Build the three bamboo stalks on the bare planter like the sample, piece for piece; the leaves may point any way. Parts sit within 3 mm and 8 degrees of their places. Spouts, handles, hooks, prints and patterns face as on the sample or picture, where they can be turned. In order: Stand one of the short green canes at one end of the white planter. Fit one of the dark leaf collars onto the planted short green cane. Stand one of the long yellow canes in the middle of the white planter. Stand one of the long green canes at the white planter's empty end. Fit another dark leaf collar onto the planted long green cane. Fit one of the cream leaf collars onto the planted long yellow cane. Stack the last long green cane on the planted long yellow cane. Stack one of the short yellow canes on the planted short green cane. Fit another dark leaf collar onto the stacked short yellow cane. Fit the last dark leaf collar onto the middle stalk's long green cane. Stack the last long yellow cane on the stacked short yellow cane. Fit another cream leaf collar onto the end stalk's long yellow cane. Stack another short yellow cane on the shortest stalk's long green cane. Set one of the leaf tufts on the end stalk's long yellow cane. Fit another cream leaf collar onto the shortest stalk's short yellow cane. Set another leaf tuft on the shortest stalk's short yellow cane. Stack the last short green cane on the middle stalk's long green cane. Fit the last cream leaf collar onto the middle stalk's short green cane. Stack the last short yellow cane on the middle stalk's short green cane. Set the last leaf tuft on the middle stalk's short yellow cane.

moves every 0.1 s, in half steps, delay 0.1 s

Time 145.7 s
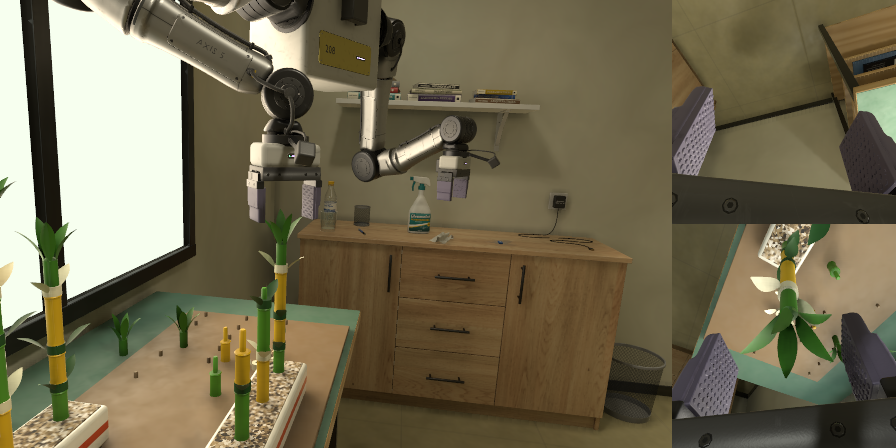C510 R482530425501600500415501448078e410442416 L582540560500600500440500420094e530522618

R473406501500488500460
R452448503501478502460
R433496507501468502460
R427540512500464500460
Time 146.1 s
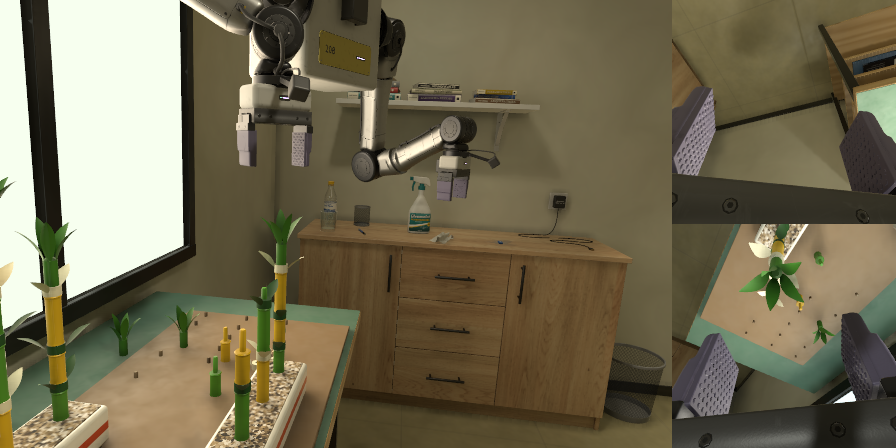C510 R477515425500600500420500440075e408425418 L582540560500600500440500420094e530522618

R432566514500462500466
R446580522500462500500
R464582531500464500500
R484582543500464500500
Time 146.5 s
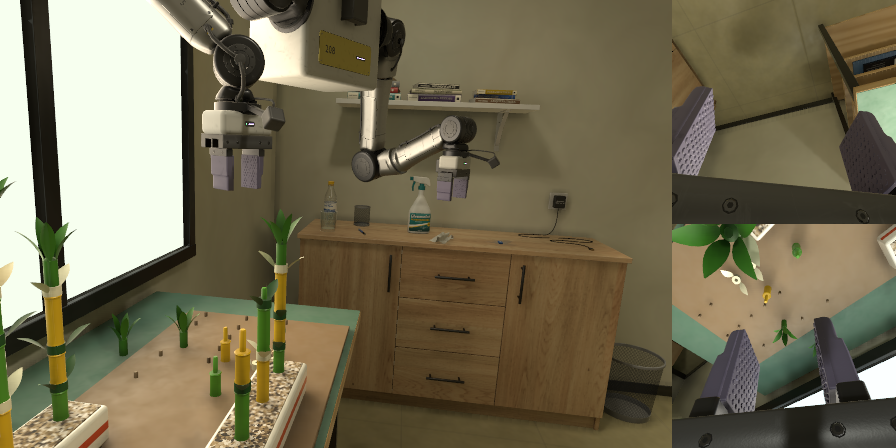C510 R462529429500600500442500418037e407425418 L582540560500600500440500420094e530522618

R502582549500464500500
R516582555500466500500
R525582555498468501500
R525584550498472501500
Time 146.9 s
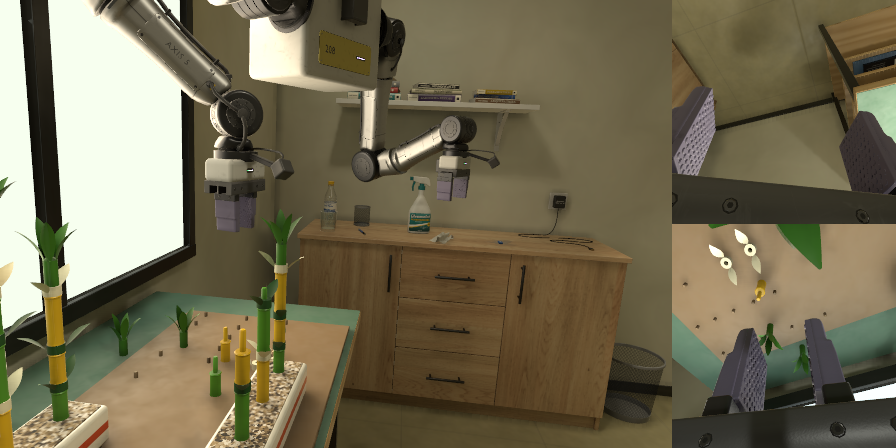C510 R463547440500600500465500406032e408447419 L582540560500600500440500420094e530522618

R522586540500478500500
R516588530500486500500
R512588523500490500500
R510584518500492500500e520570521
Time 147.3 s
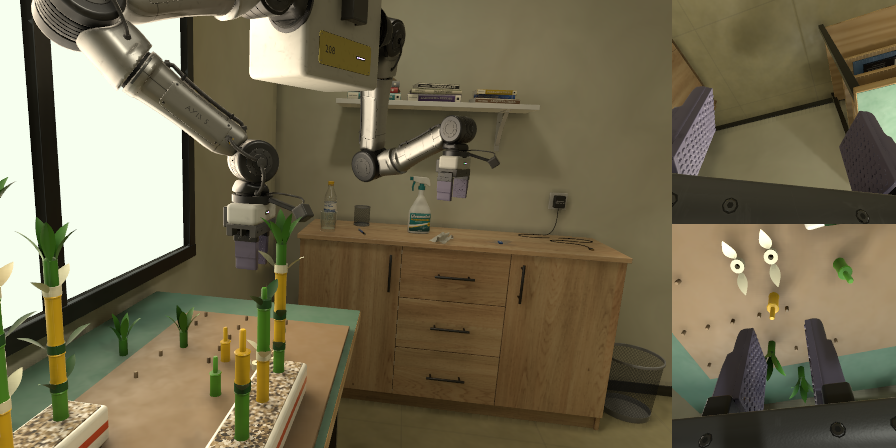C510 R467563447500600500479500402032e410464423 L582540560500600500440500420094e530522618

R507582512500492500500
R506580506
R502578508500498500500
R503572505500498500500
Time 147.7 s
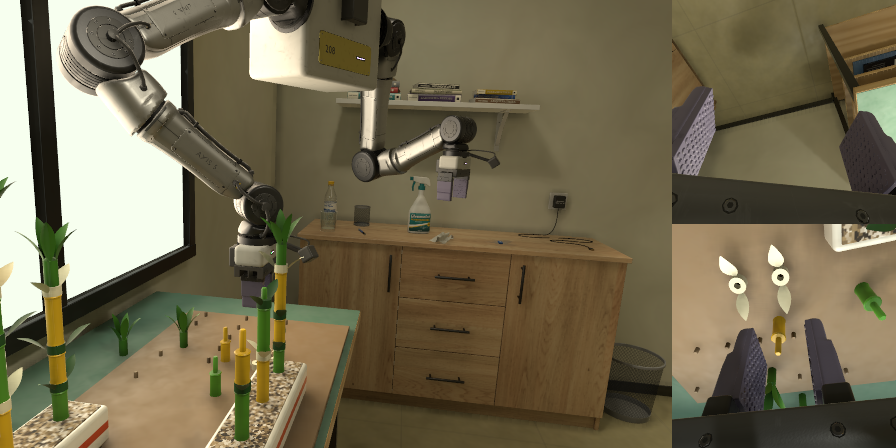C510 R468584451500600500484500401032e415481429 L582540560500600500440500420094e530522618

R501566502
R500556500
R500544500
R500524500
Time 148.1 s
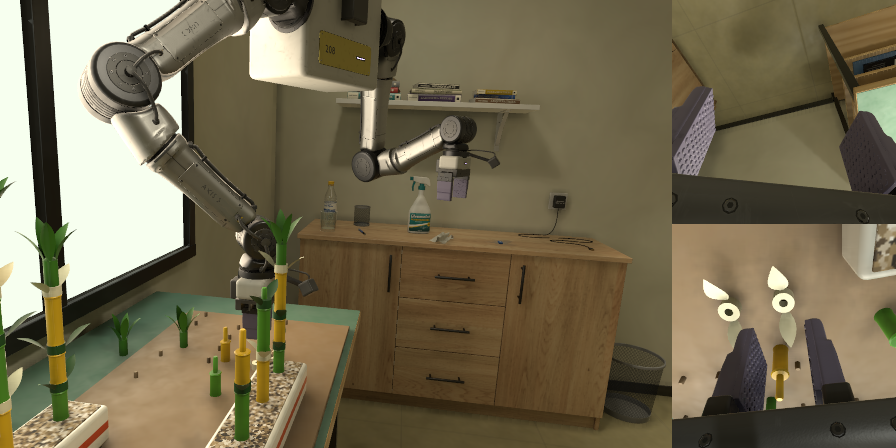C510 R469597451500600500485500401032e419490434 L582540560500600500440500420094e530522618

hold
hold
hold
R500516500
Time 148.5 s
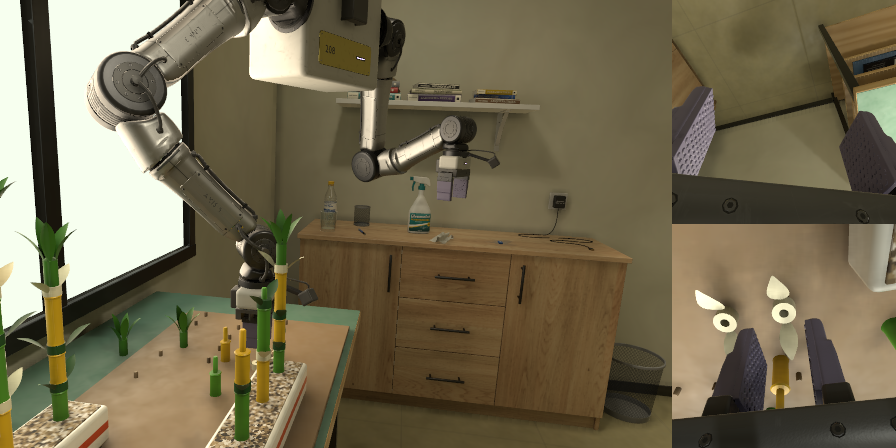C510 R469599451500600500485500401032e419490434 L582540560500600500440500420094e530522618

R500534500500498500500
R501546502
R500546500500500500468
R499538498
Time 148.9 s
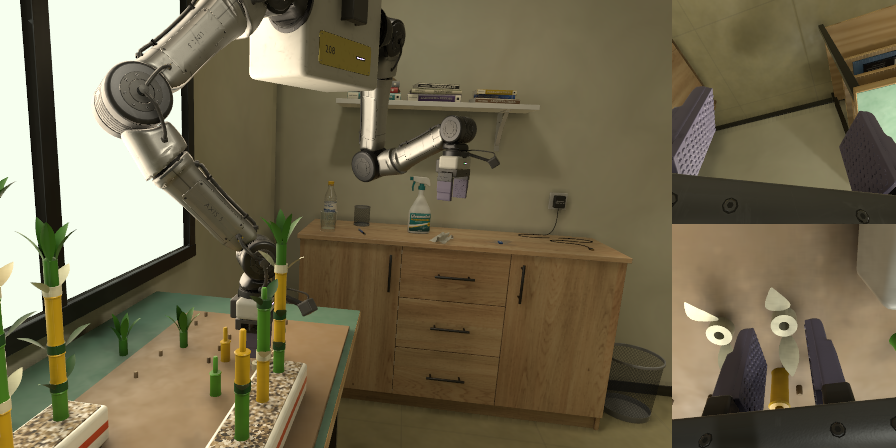C510 R469607451500600500486500401032e422496438 L582540560500600500440500420094e530522618

R502526499
R502514499
hold
hold
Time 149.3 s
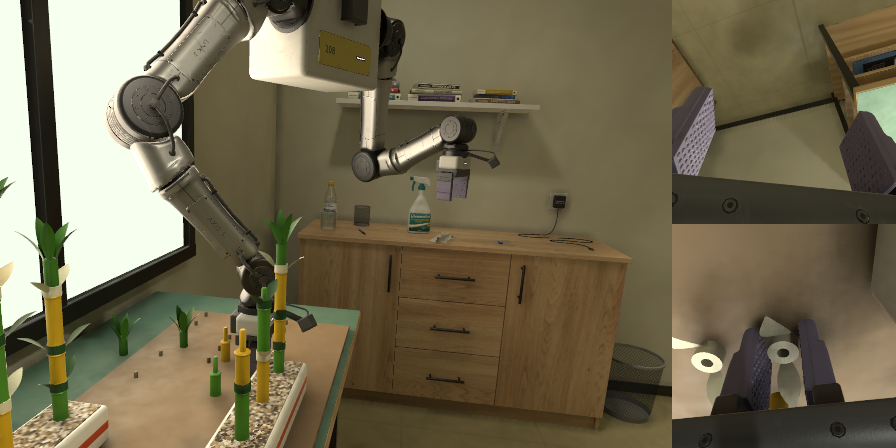C510 R469611451500600500486500401021e424498439 L582540560500600500440500420094e530522618

hold
hold
R500476500
R498450501
R496426497
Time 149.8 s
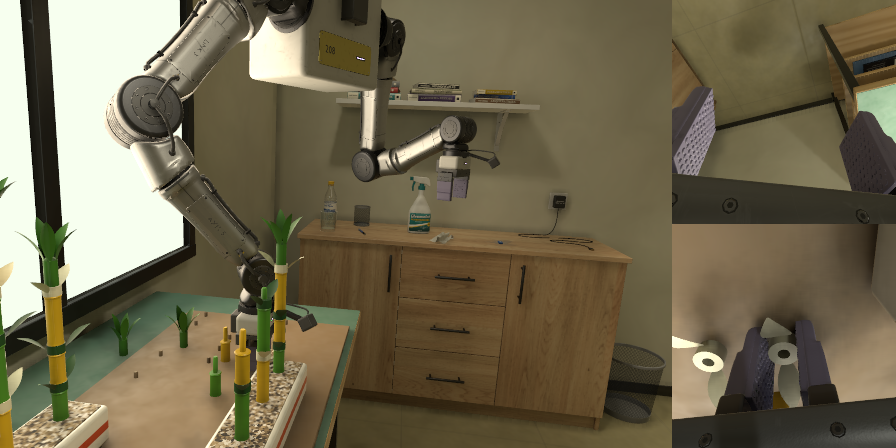C510 R469608451500600500486500401020e421495437 L582540560500600500440500420094e530522618

R496410497
R495400496e471430459
R493394492500502500500e473424458
R489392488e472418461
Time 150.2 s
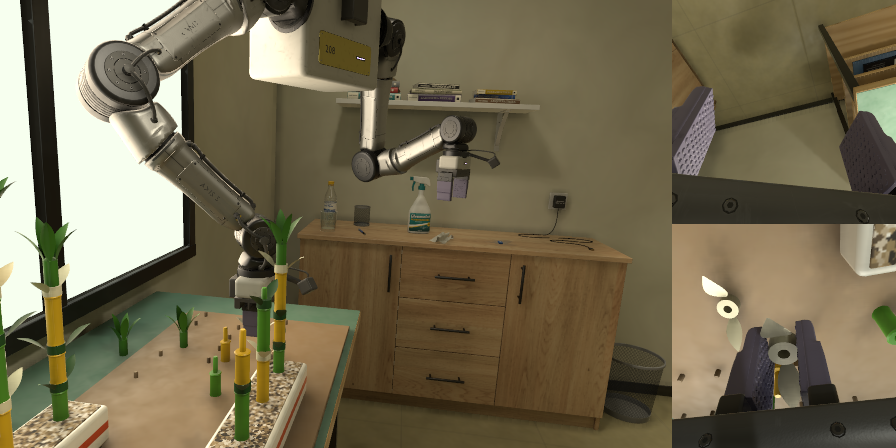C510 R468591451500600500486500401020e416485431 L582540560500600500440500420094e530522618

R482394484500504500500
R477396478500504500500
R471398472500506500500
R462404464500508500500
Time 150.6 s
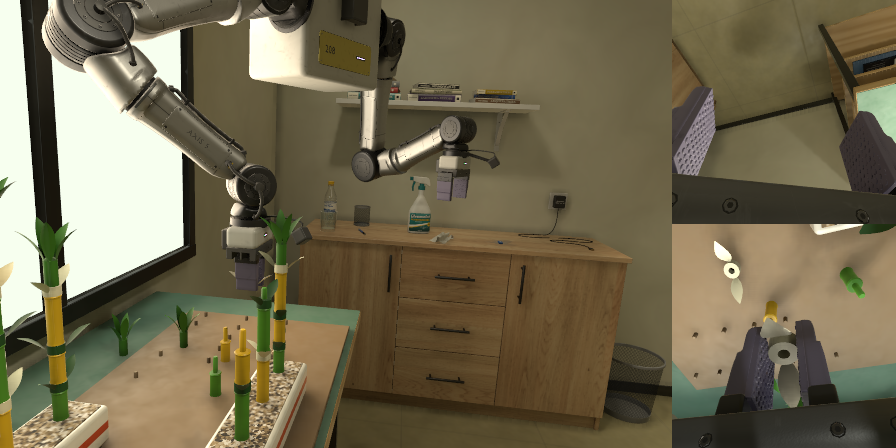C510 R464566447500600499483499401020e409460422 L582540560500600500440500420094e530522618

R451414456501508502500
R441430446503510501500
R433446436502512499500
R428462430500514500500
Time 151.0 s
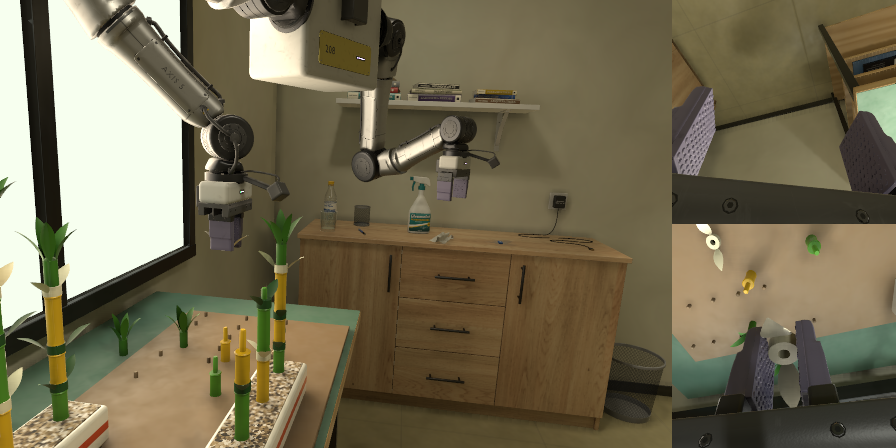C510 R453549436500600500476500403020e407435418 L582540560500600500440500420094e530522618

R428472423500516500500
R442474413500518500500
R460472406498518501500
R496470404498520501500
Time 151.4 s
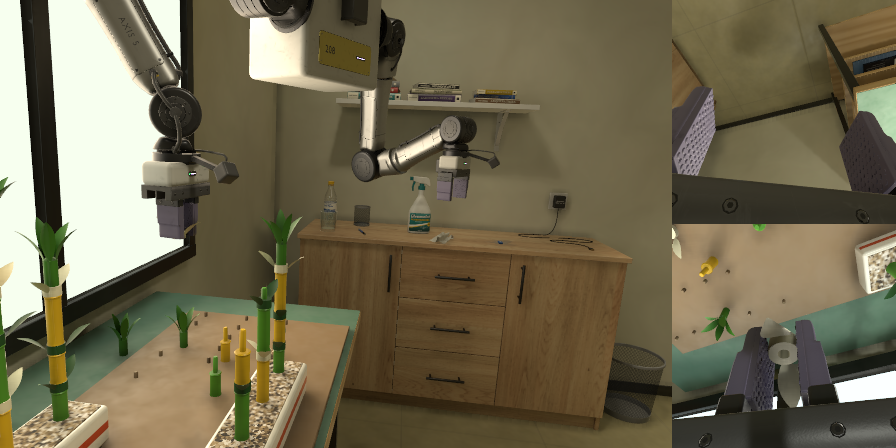C510 R440542419500600500464500407020e409419418 L582540560500600500440500420094e530522618

R527470408500520500500
R557472417500520500500
R574476428500518500500
R586482437500516500500
